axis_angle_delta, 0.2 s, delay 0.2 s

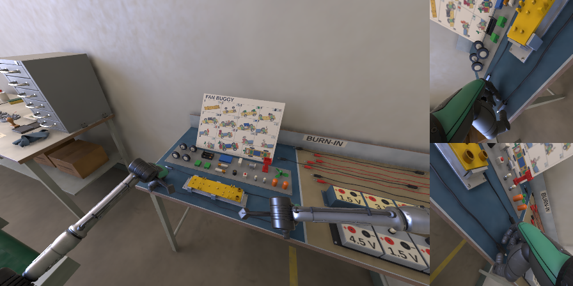R 381 -243 1, -24 -35 -91, 94 -31 -13, 12, tips 17 28 106, 17 66 107, 6 44 74, -10 40 66, -21 39 59. L 560 254 1, 4 42 -90, -92 36 13, 12, tips 17 -28 107, 17 -66 108, 6 -43 74, -10 -40 66, -21 -39 60. Base. Head 0 31. Camera 130 0 544, 81 0 -59, 0 -100 0

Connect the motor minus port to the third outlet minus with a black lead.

right position: 0.0 0.1 -0.1; rotation: 0.25 0.89 0.37 0.4; gripper: 0.5; thumb: 0.0 0.5 0.0; index: 0.0 -0.6 0.0; middle: 0.0 0.0 -0.1; ring: 0.0 0.0 0.0; little: 0.0 0.0 0.0
left position: -0.1 -0.1 -0.2; rotation: 0.13 0.92 -0.37 0.5; gripper: 0.2; thumb: 0.1 -0.5 0.0; index: 0.1 0.8 0.0; middle: 0.0 0.0 0.0; ring: -0.1 0.0 0.0; little: 0.0 0.0 0.0
base: 0.0 0.0 0.0
